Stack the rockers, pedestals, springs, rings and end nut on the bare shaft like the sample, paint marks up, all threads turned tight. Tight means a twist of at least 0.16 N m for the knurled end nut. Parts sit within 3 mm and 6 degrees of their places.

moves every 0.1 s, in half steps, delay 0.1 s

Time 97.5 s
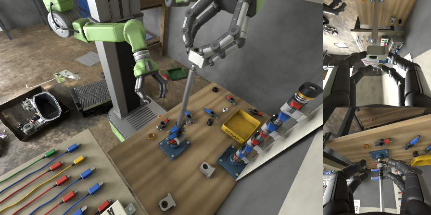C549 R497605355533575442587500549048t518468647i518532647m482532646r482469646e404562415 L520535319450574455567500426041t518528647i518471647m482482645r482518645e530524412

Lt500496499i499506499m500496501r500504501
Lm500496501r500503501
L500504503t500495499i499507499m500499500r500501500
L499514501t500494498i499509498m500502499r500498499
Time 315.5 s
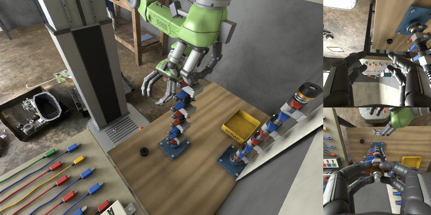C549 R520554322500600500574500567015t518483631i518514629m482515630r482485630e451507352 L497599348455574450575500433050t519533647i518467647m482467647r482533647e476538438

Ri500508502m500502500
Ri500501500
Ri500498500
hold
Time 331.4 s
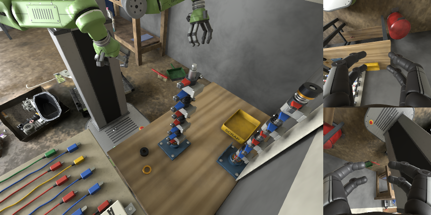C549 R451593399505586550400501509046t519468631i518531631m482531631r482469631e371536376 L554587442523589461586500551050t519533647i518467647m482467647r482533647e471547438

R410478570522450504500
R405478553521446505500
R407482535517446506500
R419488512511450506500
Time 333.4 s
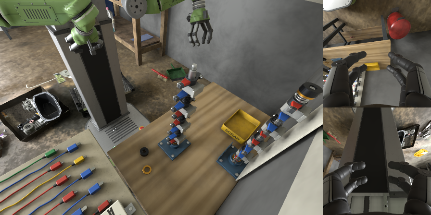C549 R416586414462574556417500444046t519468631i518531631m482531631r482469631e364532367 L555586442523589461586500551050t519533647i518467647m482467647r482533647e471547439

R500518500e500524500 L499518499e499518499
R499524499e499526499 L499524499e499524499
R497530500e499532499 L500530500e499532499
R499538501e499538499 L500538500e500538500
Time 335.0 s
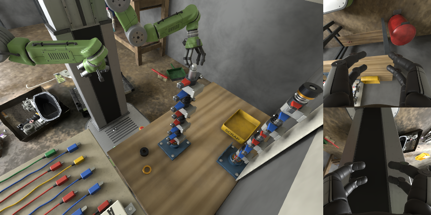C549 R416621414462574555417500444046t519468631i518531631m482531631r482469631e365567367 L555622442523589461586500551050t519533647i518467647m482467647r482533647e470582438

R500544500e500544500 L500542500e500544500
R500546500e500546500 L500546500e500546500
R500546500e499546499 L500548500e500546500
R500546500e499546499 L500546500e499546499
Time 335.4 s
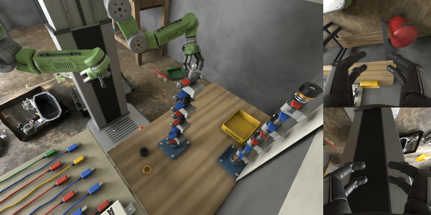C549 R416629414462574556417500444046t519468631i518531631m482531631r482469631e365574367 L555630442523589461586500551050t519533647i518467647m482467647r482533647e470589438

R499542499e499544499 L500542500e500544500
R497544500e500544500 L500542500e499544499
R499544501e500544500 L499544499e499544499
R500542500e501544499 L499542499e499544499
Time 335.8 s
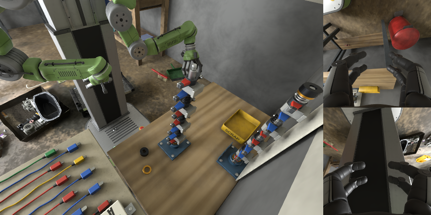C549 R416640414462574555417500444046t519468631i518531631m482531631r482469631e364586367 L555640442523589461586500551050t519533647i518467647m482467647r482533647e470601438

R500544500e500544500 L500544500e500544500
R500544500e500544500 L500542500e500544500
R500544500e500544500 L499544501e500546500
R500544500e500546500 L500546500e500546500
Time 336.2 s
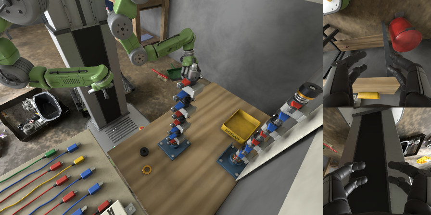C549 R416648414462574555417500444046t519468631i518531631m482531631r482469631e364593367 L555648442523589461586500551050t519533647i518467647m482467647r482533647e470608438

R500546500e500546500 L500546500e500546500
R500544500e500544500 L500542500e500544500
R500542500e500542500 L500540500e500542500
R499542499e500542500 L500542500e500542500
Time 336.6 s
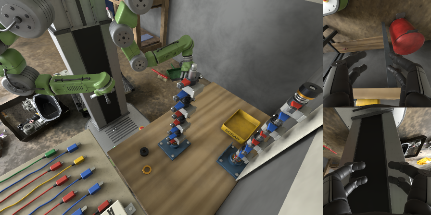C549 R416658414462574556417500444046t519468631i518531631m482531631r482469631e365605367 L555659442523589461586500551050t519533647i518467647m482467647r482533647e470619438

R500542500e500542500 L500542500e499542499
R500542500e500542500 L500542500e500542500
R500542500e500542500 L500542500e499542499
R500542500e500542500 L500542500e499544499
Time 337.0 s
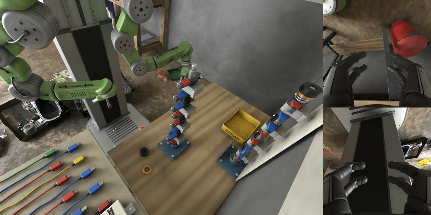C549 R416667414462574556417500444046t519468631i518531631m482531631r482469631e365613367 L555668442523589461586500551050t519533647i518467647m482467647r482533647e470628438

R500540500e500542500 L500540500e499544499
R499542499e499542499 L500540500e500544500
R499542499e500542500 L500542500e499542499
R500542500e500544500 L499542499e499542499
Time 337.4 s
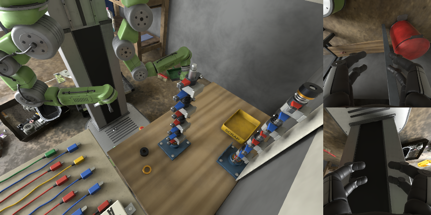C549 R416675414462574555417500444046t519468631i518531631m482531631r482469631e364620367 L555675442523589461586500551050t519533647i518467647m482467647r482533647e471635438

R500540500e501542499 L497540500e499542499
R500534500e499538499 L500534500e500540500
R500528500e499534499 L500526500e501536501
R500520500e500526500 L500518500e501526501
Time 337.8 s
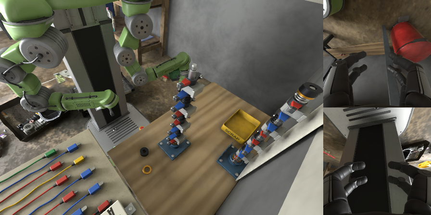C549 R416684413462574555417500444046t519468631i518531631m482531631r482469631e364630367 L555684442523589461586500551050t519533647i518467647m482467647r482533647e471645438

R499514501e500516500 L500514500e500516500
hold
hold
hold
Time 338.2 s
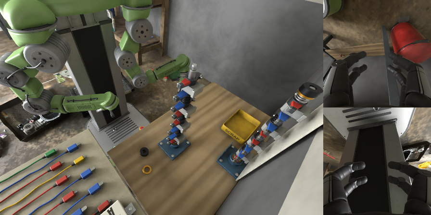C549 R416686414462574555417500444046t519468631i518531631m482531631r482469631e364632367 L555686442523589461586500551050t519533647i518467647m482467647r482533647e471647439

R500502500 L500502500
R500508500e500508500 L500508500e500508500
R500520500e500520500 L500520500e500520500
R500532500e500532500 L500532500e499532499
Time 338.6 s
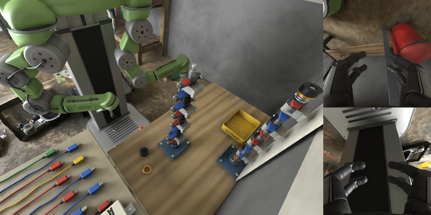C549 R416687414462574555417500444046t519468631i518531631m482531631r482469631e364633367 L555688442523589461586500551050t519533647i518467647m482467647r482533647e471648439

R500540500e500538500 L500540500e499538499
R500550500e500542500 L500548500e496542498
R500550500e500544500 L500550500e497542500
R499544499e500544500 L500544500e497542500
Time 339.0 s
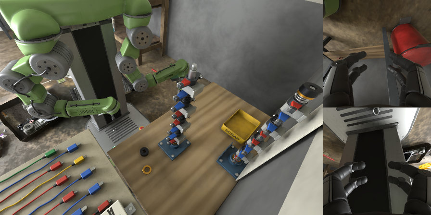C549 R416698414462574556417500444046t519468631i518531631m482531631r482469631e364643367 L555698442523589461586500551050t519533647i518467647m482467647r482533647e470657438

R500540500e500542500 L500540500e499542499
R500542500e500542500 L499542501e499542499
R500540500e500540500 L499540501e499542499
R500538500e500540500 L500538500e500540500
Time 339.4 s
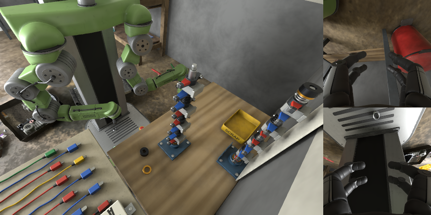C549 R416705414462574556417500444046t519468631i518531631m482531631r482469631e364649367 L554706442523589461586500551050t519533647i518467647m482467647r482533647e470664438

R500540500e500540500 L500540500e500540500
R500542500e500540500 L499540499e499540499
R500540500e500540500 L500540500e499540499
R500536500e500538500 L500538500e500540500
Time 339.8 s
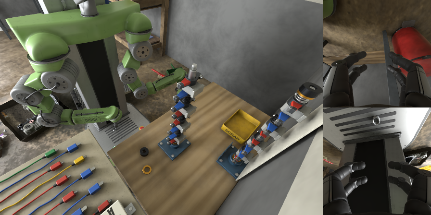C549 R416715414462574555417500444046t519468631i518531631m482531631r482469631e364660367 L554715442523589461586500551050t519533647i518467647m482467647r482533647e470674438

R500538500e500540500 L500540500e500540500
R499540499e500540500 L500538500e500540500
R499540499e500540500 L500538500e500540500
R500538500e500538500 L500538500e500540500
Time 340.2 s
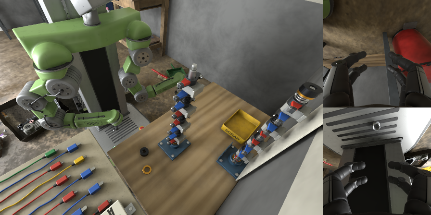C549 R416722414462574555417500444046t519468631i518531631m482531631r482469631e364666367 L555722442523589461586500551050t519533647i518467647m482467647r482533647e470681438

R500540500e501540499 L500540500e499540499
R500540500e500540500 L500538500e500540500
R500540500e500540500 L500540500e499540499
R500538500e500540500 L500538500e499540499
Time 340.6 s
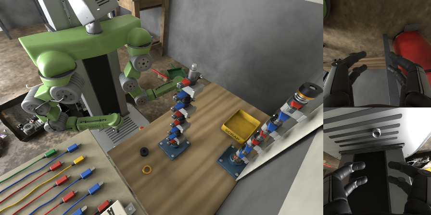C549 R416730414462574556417500444046t519468631i518531631m482531631r482469631e364674367 L555730442523589461586500551050t519533647i518467647m482467647r482533647e470689438

R500534500e500538500 L500534500e500538500
R500522500e500530500 L500522500e500534500
R500510500 L500510500
R500504500
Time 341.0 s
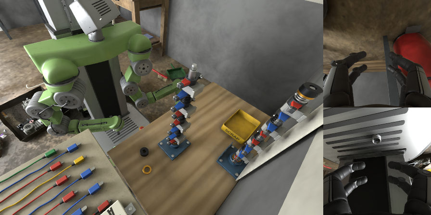C549 R416736414462574555417500444046t519468631i518531631m482531631r482469631e364682367 L555736442523589461586500551050t519533647i518467647m482467647r482533647e471697438

hold
hold
hold
R500518500
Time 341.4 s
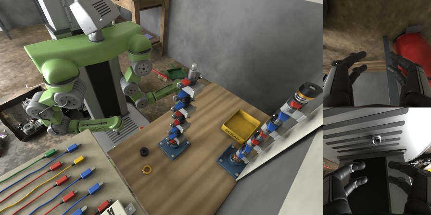C549 R416736414462574555417500444046t519468631i518531631m482531631r482469631e364682367 L555736442523589461586500551050t519533647i518467647m482467647r482533647e471697439

R500538500e500528500 Le500498500
R500560497e501544501 Le500496500
R500568497
R500560497
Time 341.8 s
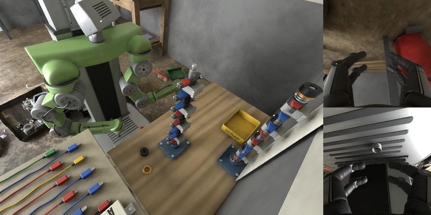C549 R416747413462574556417500444046t519468631i518531631m482531631r482469631e365689367 L554736442523589461586500551050t519533647i518467647m482467647r482533647e471697438

R500542500
R500522500
hold
hold
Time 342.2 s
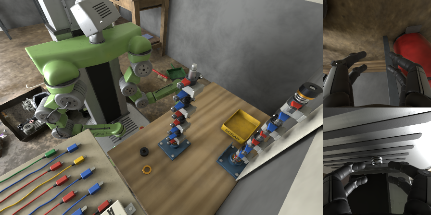C549 R416753413462574556417500444046t519468631i518531631m482531631r482469631e366691367 L555736442523589461586500551050t519533647i518467647m482467647r482533647e471697438

hold
R502500496
R503498494499500499500
hold
R501500499
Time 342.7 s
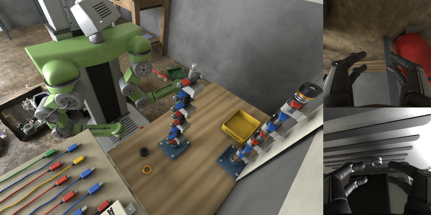C549 R417752413463574555417500444046t519468631i518531631m482531631r482469631e366690368 L555736442523589461586500551050t519533647i518467647m482467647r482533647e471697438

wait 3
Rt500499502i500502502m500502502r500498502
Rt500491510i500511510m500511510r500489510
Rt500479515i500527516m500527516r500474516
Rt499464513i500532513m500532514r500468514
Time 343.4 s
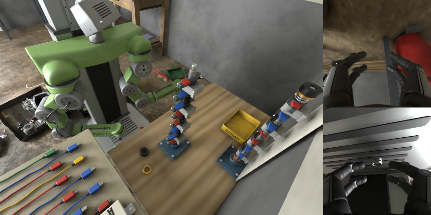C549 R417752412463575555417500444052t519466634i518534634m482534634r482466634e366690368 L555736442523589461586500551050t519533647i518467647m482467647r482533647e471697438

Ri500527507m500527507r500473507
Rt500481500i500518500m500518500r500481500
Rt500492499m500509499r500491499
hold
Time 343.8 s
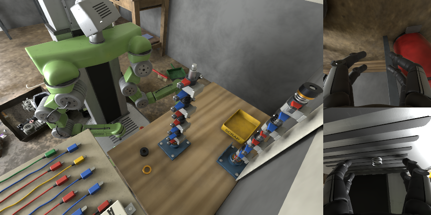C549 R417752412463575555417500444126t518429647i518571647m482571647r482428647e366690368 L555736442523589461586500551050t519533647i518467647m482467647r482533647e471697438

Rt500498500
Rt500504500i500498500m500497500r500503500
Rt500512500i500492500m500492500r500508500
Rt500512500i500488500m500488500r500512500e501510499
Rt500510500i500488500m500489500r500511500
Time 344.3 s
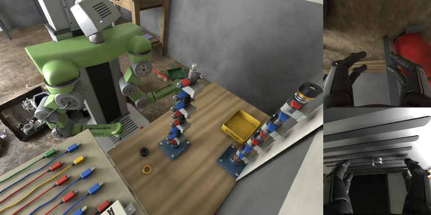C549 R417752412463575555417500444117t518434647i518568647m482568647r482432647e365691368 L555736442523589461586500551050t519533647i518467647m482467647r482533647e471697438

Rt500506500i500489500m500489500r500511500
Rt500505500i500488500m500489500r500511500
Rt500504500i500488500m500489500r500511500
Rt500505500i500488500m500489500r500511500
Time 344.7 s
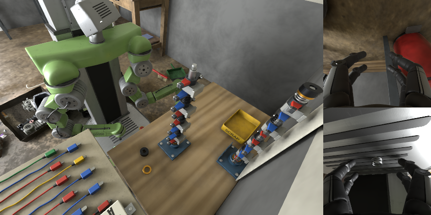C549 R417752412463575555417500444096t518443647i518555647m482556647r482444647e365691368 L555736442523589461586500551050t519533647i518467647m482467647r482533647e471697438

Rt500507500i500488500m500489500r500511500
Rt500508500i500488500m500488500r500512500
Rt500509500i500488500m500488500r500512500
Rt500509500i500488500m500488500r500512500
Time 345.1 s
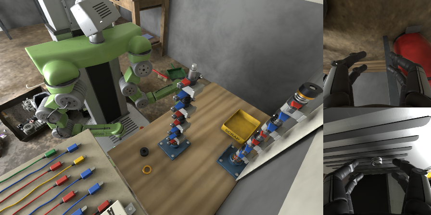C549 R417752412463575555417500444075t518450647i518542647m482542647r482458647e366691368 L555736442523589461586500551050t519533647i518467647m482467647r482533647e471697438

R500500500500500500500t500509500i500488500m500488500r500512500
Rt500509500i500489500m500495500r500505500
Rt500511500i500495500m500494500r500506500
Rt500512500i500496500
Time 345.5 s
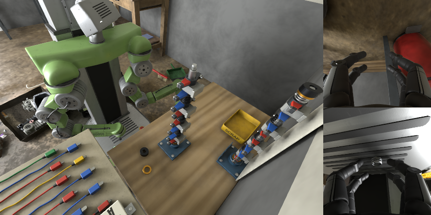C549 R417752412463575555417500444049t518463647i518528647m482529647r482471647e366691368 L555736442523589461586500551050t519533647i518467647m482467647r482533647e471697438

Rt500503499i500495499m500493499r500507499
Rt500502500i500498500m500498500r500502500
Rt500503499i500498499m500498499r500502499
Rt500508498i500493498m500493498r500507498
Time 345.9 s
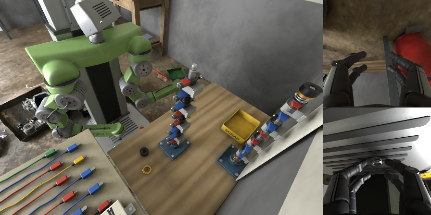C549 R417752412463575555417500444039t518470647i518525646m482524647r482476647e366691368 L555736442523589461586500551050t519533647i518467647m482467647r482533647e471697438

Rt500503500i500501500m500501500r500499500
hold
Rt500499501
hold
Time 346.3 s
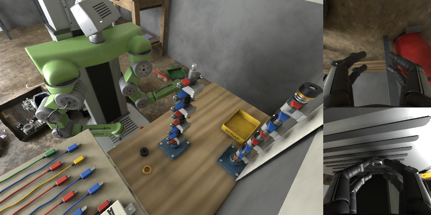C549 R417752412463575555417500444033t518475646i518524646m482523646r482477646e366691368 L555736442523589461586500551050t519533647i518467647m482467647r482533647e471697438

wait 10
Rt500505500i500496500m500495500r500505500
Ri500490500
Rt500505500i500494500
Rt500505500i500495500m500495500r500505500
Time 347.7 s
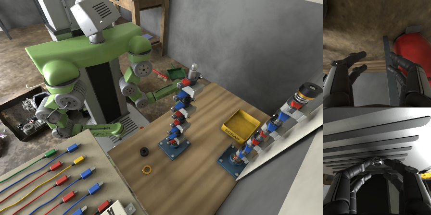C549 R417752412463575555417500444028t518478647i518522646m482522646r482478646e366691368 L555736442523589461586500551050t519533647i518467647m482467647r482533647e471697438

Rt500505500i500499500m500495500r500505500
Rt500501500i500498500m500499500r500501500
Rt500504498i500491497m500494498r500506498
Rt500509496i500484494m500489495r500511495
